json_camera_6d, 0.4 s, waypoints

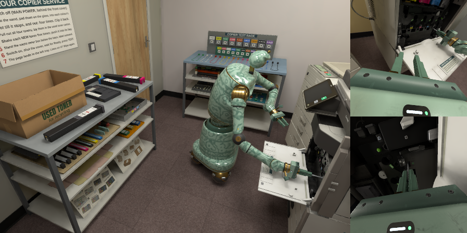R 866 373 1403, 92 22 -34, -2 86 51, 4. L 897 69 1771, 42 73 -55, -90 22 -39, 28. Base. Camera 1629, 0 -86 -50
{"right": {"position": [0.866, 0.373, 1.403], "rotation": [-0.403, 0.465, -0.788, -0.016, 0.857, 0.514], "gripper": 0.004}, "left": {"position": [0.897, 0.069, 1.771], "rotation": [0.158, -0.651, -0.743, -0.895, 0.224, -0.386], "gripper": 0.028}, "base": [0.000, 0.000, 0.000]}

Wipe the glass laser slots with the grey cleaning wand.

{"right": {"position": [0.828, 0.367, 1.418], "rotation": [-0.400, 0.466, -0.789, -0.047, 0.849, 0.526], "gripper": 0.000}, "left": {"position": [0.897, 0.069, 1.771], "rotation": [0.158, -0.650, -0.743, -0.895, 0.224, -0.386], "gripper": 0.028}, "base": [0.000, 0.000, 0.000]}
